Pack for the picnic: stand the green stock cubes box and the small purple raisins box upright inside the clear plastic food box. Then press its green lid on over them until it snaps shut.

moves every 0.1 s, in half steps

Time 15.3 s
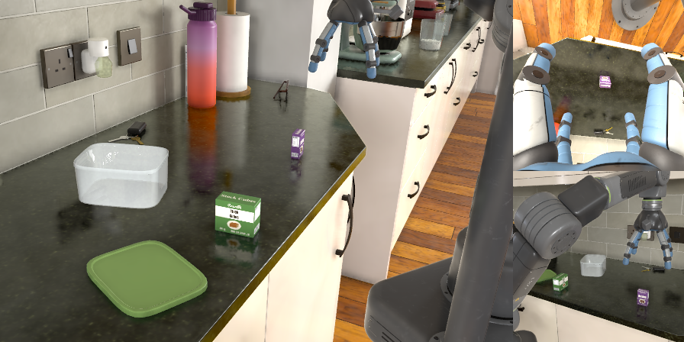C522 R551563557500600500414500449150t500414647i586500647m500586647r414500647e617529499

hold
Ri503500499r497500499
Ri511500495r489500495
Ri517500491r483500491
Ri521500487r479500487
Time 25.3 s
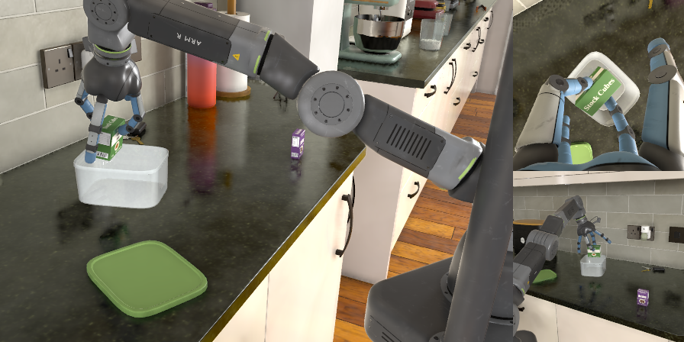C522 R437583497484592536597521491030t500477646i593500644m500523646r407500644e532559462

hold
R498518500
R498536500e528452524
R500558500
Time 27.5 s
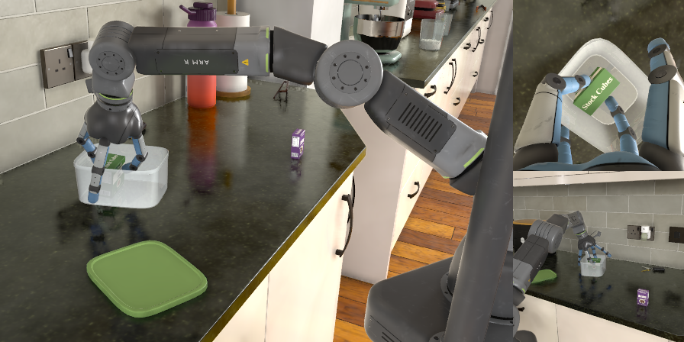C522 R437601497484592536597521491039t500471646i593500644m500527646r407500644e538549468

R504420499t500498499
R504400501i504500498r496500498
R526404514t500500501i512500493m500501500r488500493
R555426532500502498500i513500492r487500492
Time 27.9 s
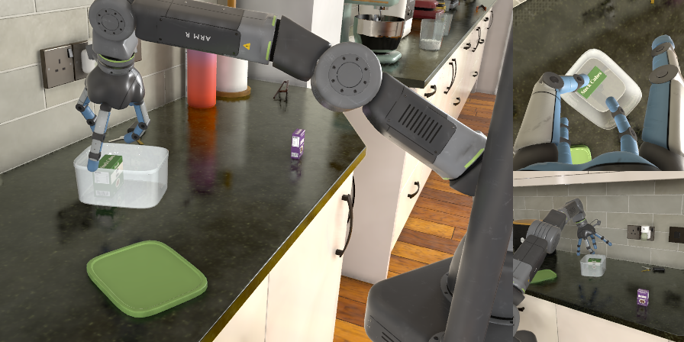C522 R440585498484592536597521491042t500470646i600500640m500528646r400500640e537550466

R588454557499504496500i511500493r489500493
R604478568497506495500i508500494r492500494e597404537
R615494578496508493500i507500495r493500495e600414530
R619500579494510493500
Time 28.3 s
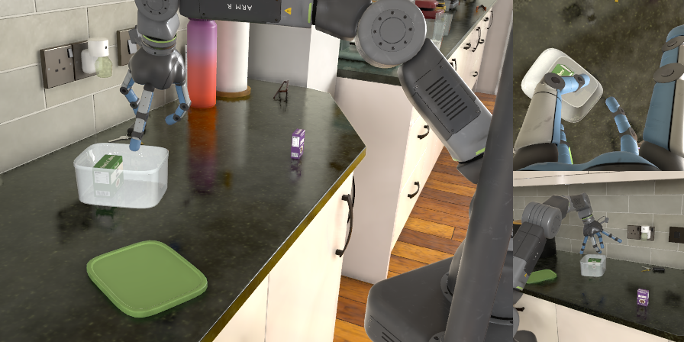C522 R458581510488593535598518487042t500470647i610500633m500529646r390500633e553533472

R620502581494510491500i505500496m500501500r495500496
R620502581494510491500
R620502581495512489500
R620502581495512489500
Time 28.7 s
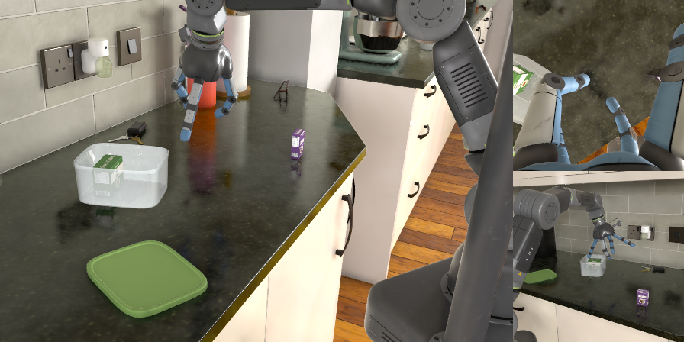C522 R480581524495594532597512479043t500470647i614500630m500530646r386500630e569524475

R620502581495512489500i501500499r499500499
R620502581494512491500
R620502581494512491500
R618502581494510491500
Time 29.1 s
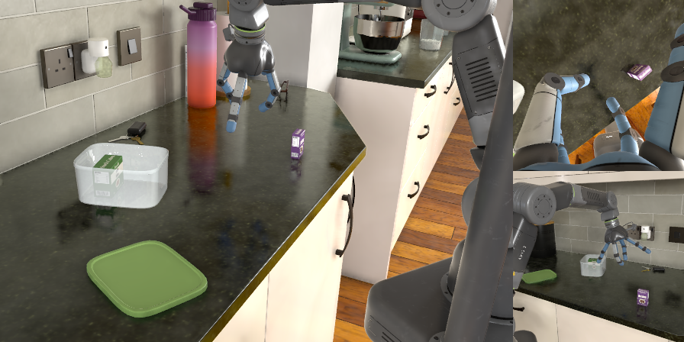C522 R503582539503596529596506472043t500470647i615500629m500530646r385500629e579519475

R618502581496510491500
R620502581496508493500
R607516571497506495500
R590538561499504496500
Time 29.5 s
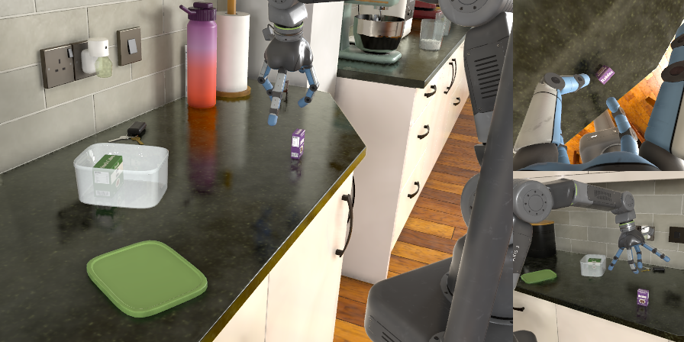C522 R521583551507596527595502468043t500470647i615500629m500530646r385500629e587517476

R559556540
R531558519500502498500
R510544506
R500526500
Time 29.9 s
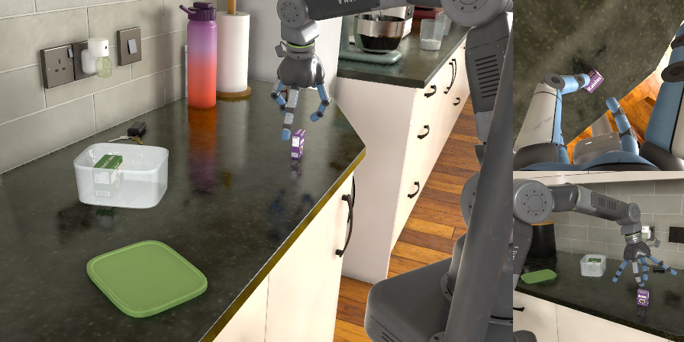C522 R529593556509596526594500467043t500470647i615500629m500530646r385500629e589517477

hold
hold
R500502500
hold
hold
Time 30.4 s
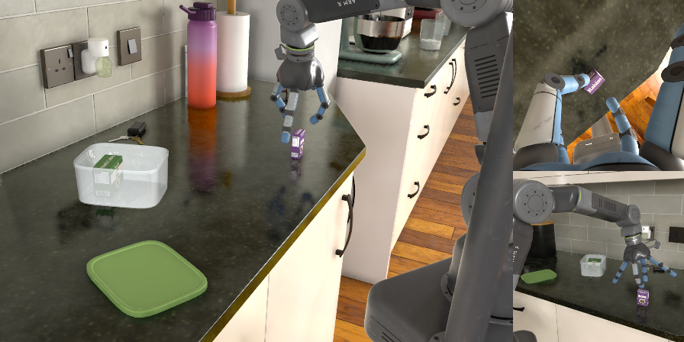C522 R529594556509596526594500467043t500470647i615500629m500530646r385500629e588517477

hold
R498512500t500504500m500497500
R498526500t500506500m500495500
R498540500t500506500
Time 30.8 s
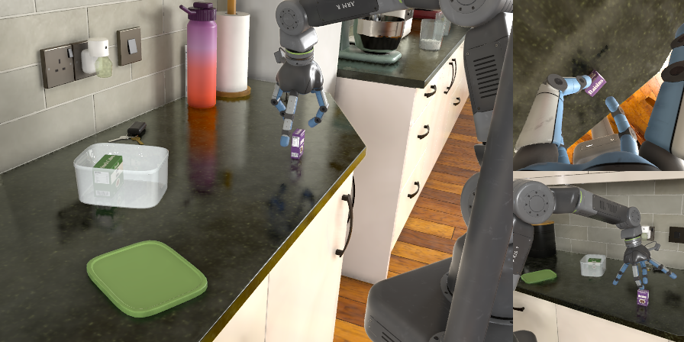C522 R529597556509596526594500467036t500475647i615500629m500527646r385500629e588517478

R498544500t500506500m500495500
R498540500t500506500m500495500e490504502
R500534500t500506500m500495500
R500522500t500506500m500495500
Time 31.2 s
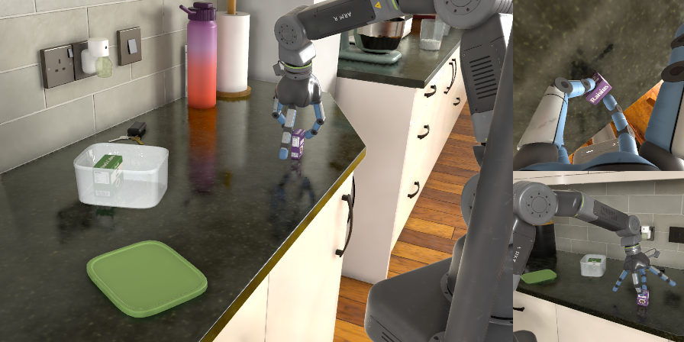C522 R529603556509596526594500467023t500482647i615500629m500521647r385500629e587518479

Rt500506500m500495500
Rt500506500m500495500
Rt500502500m500495500
Rt500503498i499500501m500495498r501500501
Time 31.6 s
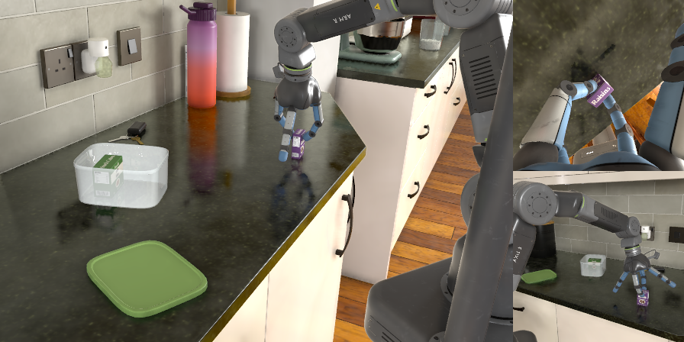C522 R529604556509596526594500467017t500486648i615500629m501518648r385500629e586518479

R500498500t500507496i495500504m499491495r505500504
R500482498t500508495i494500505m499490494r506500505
R492458494500498500500t500509496i494500505m500489495r506500505
R477432481500488500500i494500505r506500505
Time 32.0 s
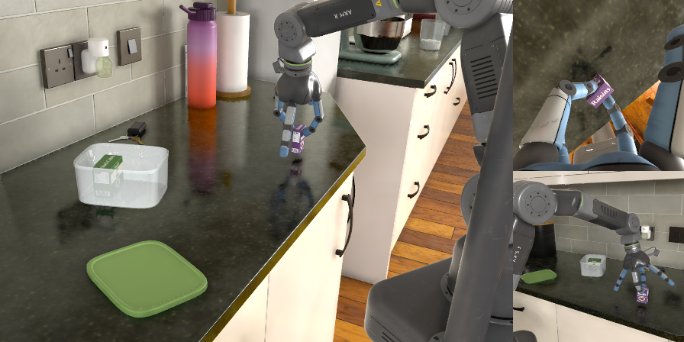C522 R528601556509596526594500467015t500487647i609500633m500518646r391500633e587518478

R455420465500476500500t500508497i494500505r506500505
R429426445500460500500i493500505m500489495r507500505
R412442430500446500500i494500504r507500505
R403462420500436500500t500507496r504500503
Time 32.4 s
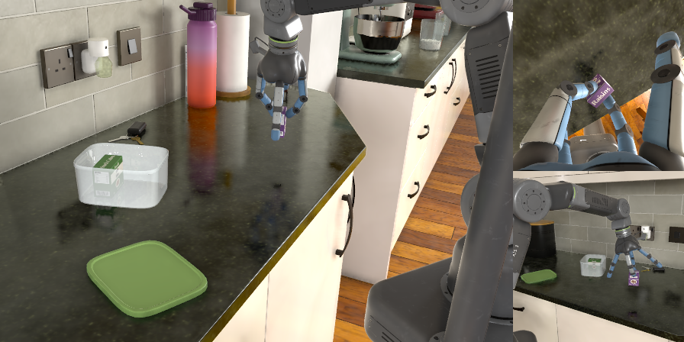C522 R515588546502596527600500493015t500487647i601500640m500518647r399500640e587517474

R403474420500432500500i496500502r503500502
R404482424500430500500i496500502r501500500
R407486427500430500500i496500502
R412486430500430500500i495500503r501500500
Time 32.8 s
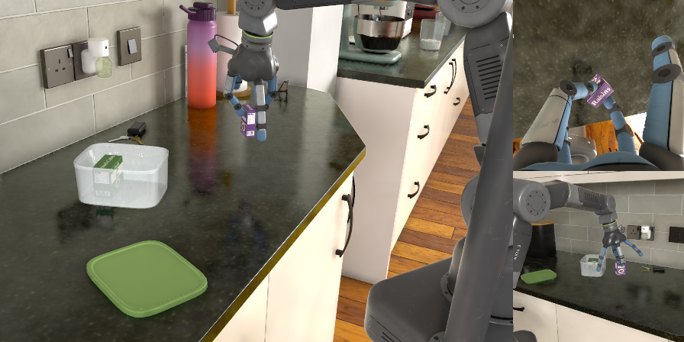C522 R497584532491596526593499536015t500487647i597500642m500518647r401500641e585517473

R414486430500430502500i495500502r504500502
R414486432500430500500t500507497i496500502r506500503e482516527
R414486432500430500500e480524546
R412488432498430500500i497500501r505500502e474536564
